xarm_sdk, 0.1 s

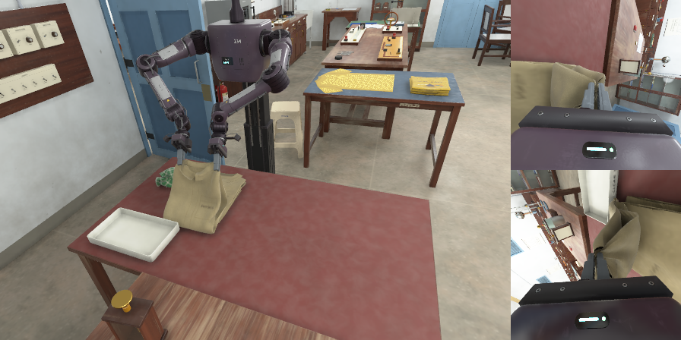R 608 -79 229, 77 33 -55, -57 -3 -82, 4. L 598 102 228, 79 27 -56, 57 3 82, 6. Base. Camera 1526 725 932, -75 -36 -55, -39 92 -7
right.set_servo_cartesian([607.9, -78.5, 229.5, -124.0, 9.5, -73.2])
right.set_gripper_position(32)
left.set_servo_cartesian([597.9, 102.0, 228.3, 124.3, -7.3, 103.7])
left.set_gripper_position(47)
base.move(0.0, 0.0, 0.0)

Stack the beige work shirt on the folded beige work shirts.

right.set_servo_cartesian([591.9, -79.6, 214.6, -123.9, 9.5, -73.2])
right.set_gripper_position(0)
left.set_servo_cartesian([582.2, 100.9, 214.5, 124.2, -7.1, 103.8])
left.set_gripper_position(34)
